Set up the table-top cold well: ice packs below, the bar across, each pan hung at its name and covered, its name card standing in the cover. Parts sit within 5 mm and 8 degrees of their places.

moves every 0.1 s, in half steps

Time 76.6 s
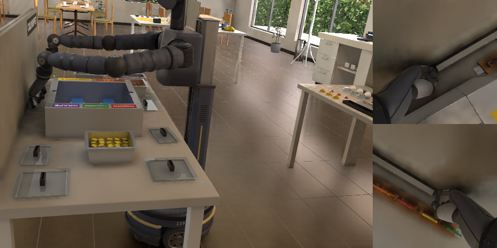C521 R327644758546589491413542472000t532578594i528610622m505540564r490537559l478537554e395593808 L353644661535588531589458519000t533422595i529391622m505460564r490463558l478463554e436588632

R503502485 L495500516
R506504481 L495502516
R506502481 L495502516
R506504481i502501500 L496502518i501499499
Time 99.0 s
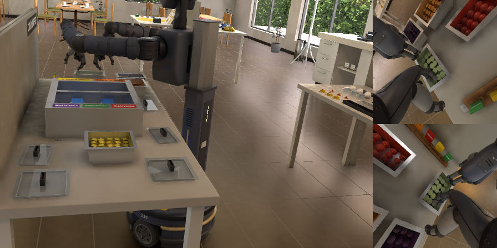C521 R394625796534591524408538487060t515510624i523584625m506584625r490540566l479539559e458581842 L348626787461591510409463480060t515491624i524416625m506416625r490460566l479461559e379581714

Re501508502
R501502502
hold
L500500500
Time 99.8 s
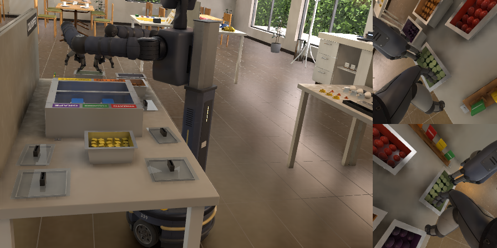C521 R394629797534591523408537487060t515510624i523584625m506584625r490540566l479539559e458583843 L348629788460591510410463480060t515491624i524416625m506416625r490460566l479461559e379583714

R500534500 L500534500
R503526501 L500526500
R502514499 L500514500
hold
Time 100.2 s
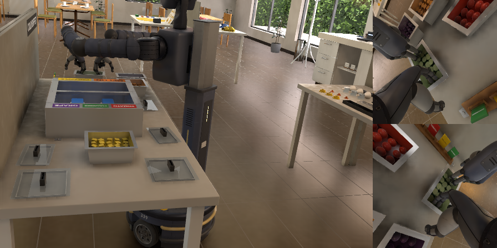C521 R394634797534591523408537487059t515510624i523584625m506584625r490540566l479539559e459586843 L348634788460591510409463480059t515491624i524416625m506416625r490460566l479461559e379586714

hold
R500502500500500500500
Ri501501500
R503502501 L497502499
R513502502i501502500 L489502497i500499501
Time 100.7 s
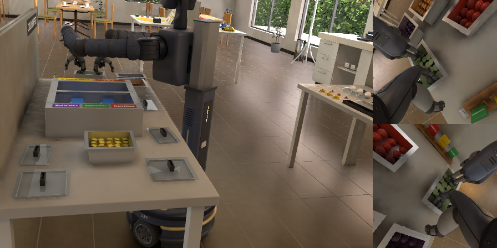C521 R394634797533592523408537487059t515509624i524584625m506584625r490540566l479539559e459587843 L347634788460591510409463480059t515491624i524416625m506416625r490460566l479461559e379586714

R520502503 L479502495i500499501
R523502506 L475502495
R522504506 L478504496
R521506505i500496500 L478506496
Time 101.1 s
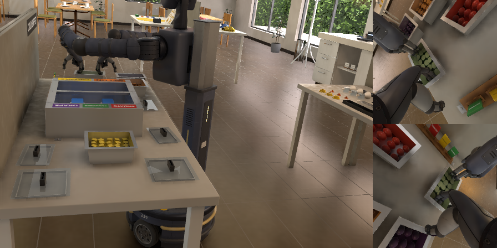C521 R398634797532592523407535487067t515509624i524591625m506591625r490540566l479539559e461587846 L344634788462592511409464480066t515491624i523410625m506410625r490460566l479461559e380586716

R518506504i500493501m500493500 L479506495i500505500
R513502502i500490501m500490500 L481502494498500505500i500508500m501508500
R508492502i500487501m500487500 L483492493i500511500m501511500
R508474502i500485500m500485499 L484474495i500514501m500514501e499478498
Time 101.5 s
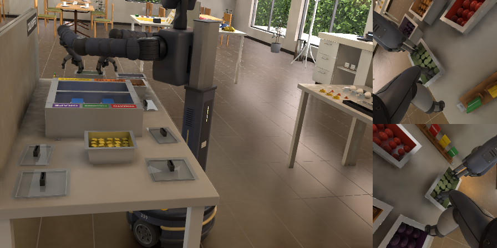C521 R398632798532592523407535487069t515509624i525594625m507594626r490540566l479539559e462587847 L343633788462592511409464481070t515491624i524406625m507406625r490460566l479461559e380585717

R510454501i499483500m499483498 L486452494i500516500m500516500e498470501
R513438502i499481500m499481498 L490434494i499519500m499518499e498462501
R513430502i498480500m499480498 L490426494i499521500m499520499
R513428502i498478500m499479498 L486424494i499521500m499521498
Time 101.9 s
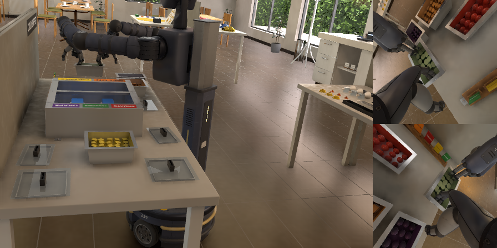C521 R398619797532592522407535487068t515509624i524592625m506592625r490540566l479539559e461580847 L344619788461592511409464481068t515491624i525407625m507408626r490460566l479461559e380579717

R511428503i498477499m499478497 L483424493i498523500m499522498
R513428502i499476499m499477497e501454497 L485426492i498524499m499523497
R514428501i499475499m500477496e503446496 L485424492i498525499m499524497
R516428500i499474499m500476496e507434496 L484424491i499525498m499524496
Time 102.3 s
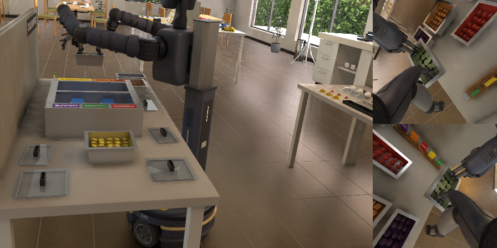C521 R397603797531592522407535487066t515509624i524590625m506590625r490540566l479539559e460571845 L344604788462592511408464482066t515491624i524410625m506410626r490460566l479461559e381571720

R517434502i498474498m500475495e505440493 L482430492i498526498m500525496
R517448502i498473498 L482446492i498527497m500525495
R517466502i498472497m499474495 L482464492i498528497m499526495
R515484503i498472497m499474495 L479482491i498528497m499526495
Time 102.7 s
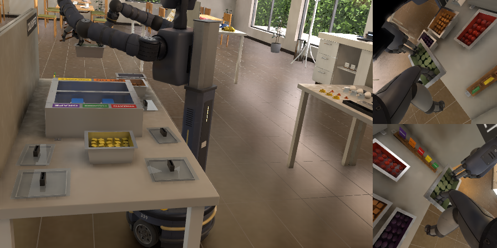C521 R397593797531592522407534487064t515509624i524589625m506588625r490540566l479539559e461562843 L345594789462592511408464482064t515491624i524412625m506412625r490460566l479461559e382565723

Ri498471497m499474495 Li498528497m499526495
Ri498471496m500473494 Li498529497m499526495
R520502503i498470496 Li498529496m499527494
Ri498470496m500473494 Li498530496
Ri498469496m499473494 Lm500527494 B499500506
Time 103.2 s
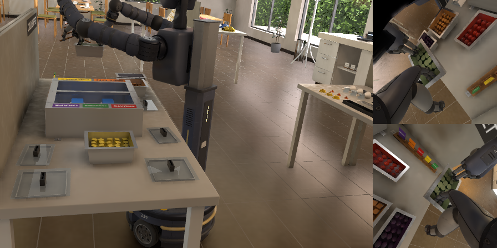C521 R397593797531593522407534487063t515509624i524588625m507587625r490540566l479539559e461561843 L345593789462592511408465482063t515490624i524413625m506413625r490460566l479461559e383564724

Rm499472494 Li498530495m500528494 B496500515
Ri498468495 Li498531495 B494500526
R521502498m499472493 L476500481m499528494 B492500536
B490500545
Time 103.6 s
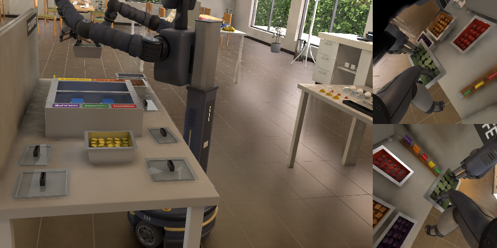C521 R395593789529593524408534481062t515509624i524587625m506586625r490540566l479539559e456561838 L344593777462592508410465476062t515490624i524414625m507414625r490460566l479461559e386564714

Rm499472493 Li497531495 B488499553
L477502483 B486499560
Ri497468495m499471493 L478500480m499528493 B485499565
R522502504 B484499570
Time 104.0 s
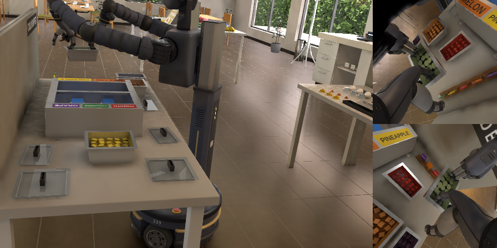C521 R393593765524593529413534465062t515509624i524587625m506586625r490540566l479539559e444561825 L344593744461592502415465461061t515490624i524414625m506414625r490460566l479461559e397564690

Rm500471492 B483499575
R520504507m500471492 Lm499529493 B482499579
B481499581
L483502477497494506500 B481498583
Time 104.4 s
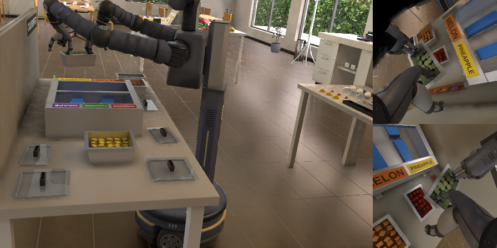C521 R396593734517593534423534446061t515509624i524586625m506585625r490540566l479539559e432561804 L354593703462592493426465442061t515490624i524414625m506415625r490460566l479461559e418564662

Ri498469494 B481498583
R519504515506498494500 B482498580
Rm500471492 B482499576
Ri498469494 B483499572
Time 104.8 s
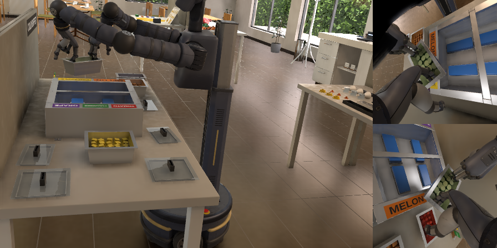C521 R408593703508593537439534428061t515509624i524585625m506585625r490540566l479539559e426561780 L375593663465592484443465426061t515490624i524414625m506415625r490460566l479461559e446564639

L489500476 B484499568
B486499563
R513504520 B487499556
L490502473 B489499548
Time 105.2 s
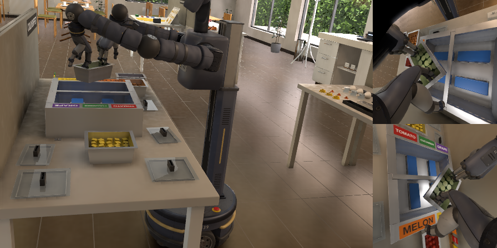C521 R422593682500593538453534418060t515509624i524585625m507584625r490540566l479539559e425561761 L397593636468592478458465416061t515490624i524414625m506415625r490460566l479461559e471564626

R509504525507500496500 L491502475 B491499539
B493499530
B495499521
R508504523i497470495 L492502473 B498500511
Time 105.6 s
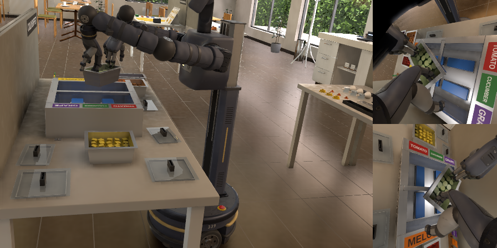C521 R430593672497593537461533414060t515509624i524585625m507584625r490540566l479539559e426561751 L410593624471592475466465413061t515490624i524414625m506415625r490460566l479461559e485564621

L493502474
hold
Ri498470495m499472492
hold
